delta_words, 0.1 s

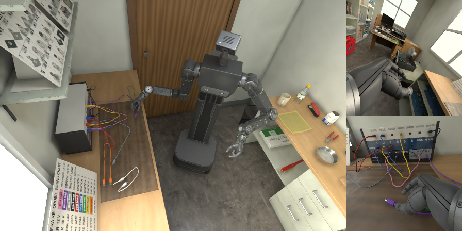R -215 1240 1098, -1 72 -69, -100 -2 0, 14, tips 13 21 104, 13 58 105, 5 37 62, -8 34 55, -18 33 50. L 438 1080 630, -86 37 -34, -41 -11 91, 13, tips 13 -21 104, 13 -57 105, 5 -36 63, -8 -34 55, -18 -33 50. Base. Camera 1282, 6 76 65, 100 -8 0

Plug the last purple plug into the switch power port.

R right 4 down 11 near 24 cw 6 tipleft 1 close 1t500500500i500500500m500500499l500500500 L right 0 tipaway 0 open 1i500500500m500499499r500500500l500500499 B500500500
